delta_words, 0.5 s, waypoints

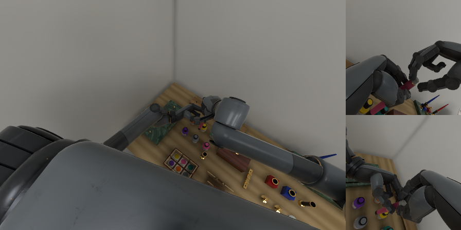R 144 498 289, 6 100 1, -7 0 100, 13, tips 16 32 123, 25 59 123, 6 65 125, -13 42 58. L 145 538 294, 87 1 -50, -50 1 -87, 8, tips 17 -33 123, 25 -58 124, 6 -57 124, -13 -42 57. Base. Head 20 60. Camera 729, 0 87 50, 100 0 0

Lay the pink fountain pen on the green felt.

R right 5 up 1 away 1 ccw 12 tipleft 3 open 5t501498501i500506501m500500500r500498508 L right 0 close 8t504470487i499516493m500515493r500500500 B500500500 E499500
